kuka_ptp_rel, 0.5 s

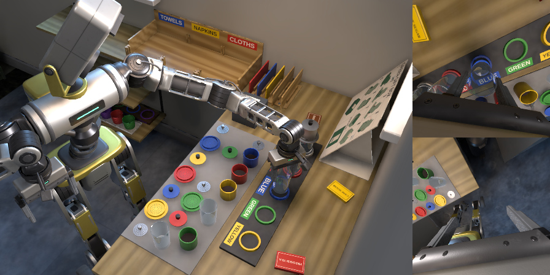R joints 118 64 -83 129 -59 106 -109, 287 -227 348, 0 0 -100, 0 -100 0, 110. L joints 61 43 -44 56 59 -97 -22, 541 423 112, 0 0 -100, -41 -91 0, 59. Torso joints 462. Base. Camera 994 -350 1209, -50 47 -73, 69 72 -2

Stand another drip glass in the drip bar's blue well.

L: PTP_REL {A1 -0.67, A2 -0.35, A3 -0.02, A4 -0.88, A5 -0.27, A6 1.12, A7 -0.47}
L: GRIP(52.6)
